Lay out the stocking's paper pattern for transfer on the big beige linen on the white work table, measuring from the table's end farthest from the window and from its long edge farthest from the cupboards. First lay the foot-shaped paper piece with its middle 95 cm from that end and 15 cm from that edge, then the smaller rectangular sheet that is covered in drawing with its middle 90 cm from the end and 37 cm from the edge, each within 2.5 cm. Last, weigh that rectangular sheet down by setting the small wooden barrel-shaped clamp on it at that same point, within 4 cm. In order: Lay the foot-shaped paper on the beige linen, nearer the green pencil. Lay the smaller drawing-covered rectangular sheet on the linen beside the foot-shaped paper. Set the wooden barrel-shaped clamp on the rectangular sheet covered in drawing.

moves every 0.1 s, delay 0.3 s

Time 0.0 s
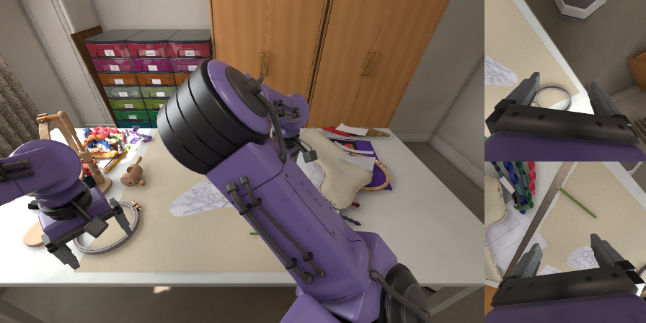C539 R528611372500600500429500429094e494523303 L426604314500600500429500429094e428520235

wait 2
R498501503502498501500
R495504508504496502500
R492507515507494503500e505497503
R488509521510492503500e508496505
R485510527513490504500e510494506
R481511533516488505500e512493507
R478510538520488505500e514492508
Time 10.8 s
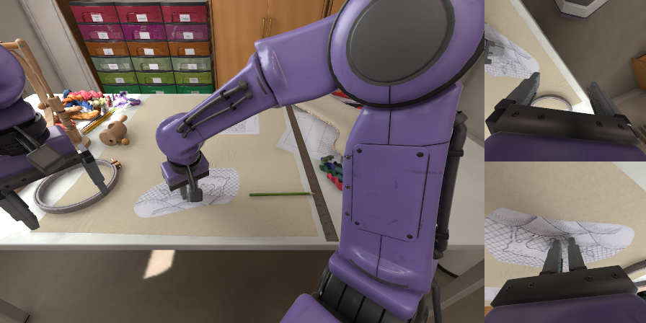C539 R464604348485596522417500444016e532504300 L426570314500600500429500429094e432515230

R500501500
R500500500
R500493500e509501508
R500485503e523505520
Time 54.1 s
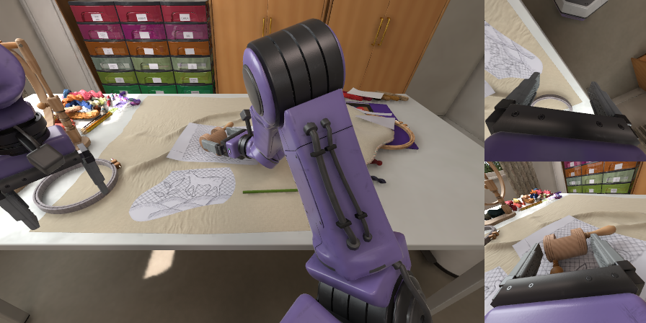C539 R481592402430524567569500573094e515514312 L426571314500600500429500429094e432515230

R502441497e507482458
R501441498e507485461
R501457499e505491473
hold
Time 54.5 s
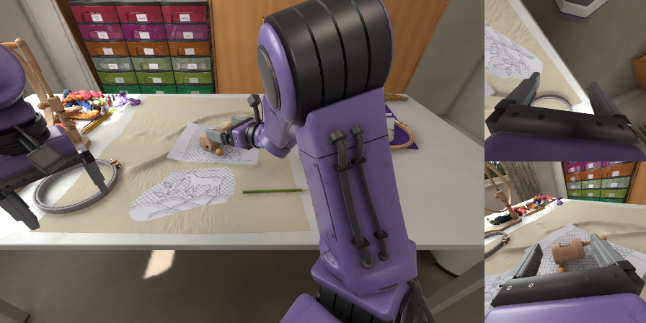C539 R484574399429524567569500573094e517507300 L426571314500600500429500429094e432515230

R500494501
hold
hold
hold
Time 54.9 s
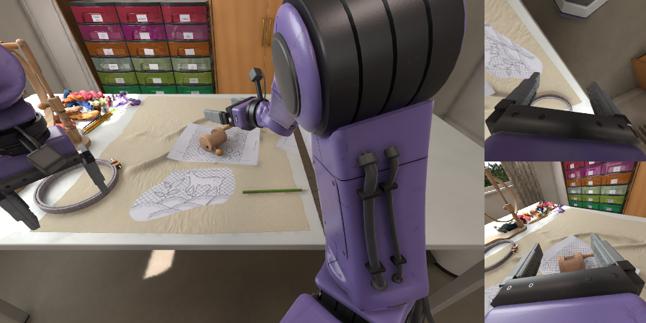C539 R484566399430524567569500573094e519505293 L426571314500600500429500429094e432515230

hold
hold
hold
hold
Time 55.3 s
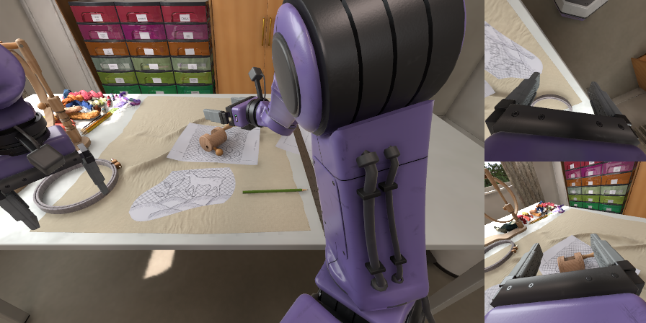C539 R484566399430524567569500573094e519505293 L426570314500600500429500429094e432515230

hold
hold
hold
hold
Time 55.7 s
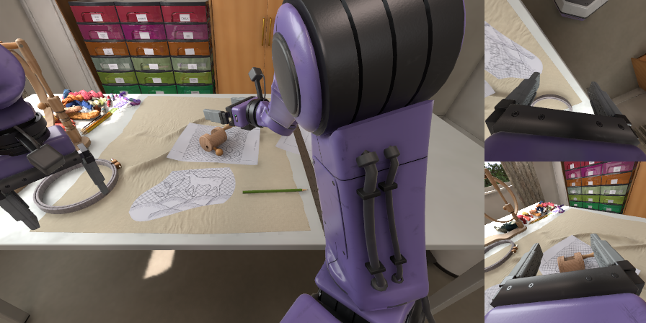C539 R484566399429524567569500573094e519505293 L426570314500600500429500429094e432515230

done
